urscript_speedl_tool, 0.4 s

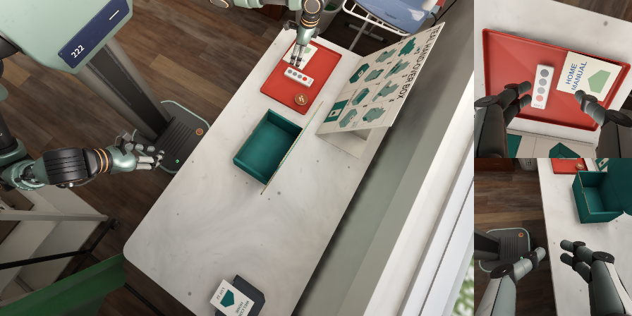R -278 639 203, 46 81 37, 77 -15 -63, 22, tips 0 -21 146, 12 19 146, -12 19 146. L 214 752 639, 0 100 -1, 40 1 92, 67, tips 0 43 146, 12 -41 147, -12 -41 147. Base. Camera 853, -4 96 28, 100 4 0

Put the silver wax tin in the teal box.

speedl(in_tool([0.001, -0.001, 0.000, 0.00, 0.00, 0.00]), a=5) # right
rq_move(209) # right
set_thumb([0.000, 0.000, 0.000]) # right
set_index([0.000, 0.000, 0.000]) # right
set_middle([0.000, 0.000, 0.000]) # right
speedl(in_tool([0.001, 0.001, 0.000, 0.00, 0.00, 0.00]), a=5) # left
rq_move(118) # left
set_thumb([0.000, 0.000, 0.000]) # left
set_index([0.000, 0.000, 0.000]) # left
set_middle([0.000, 0.000, 0.000]) # left
set_base([0.007, 0.000, -0.087])
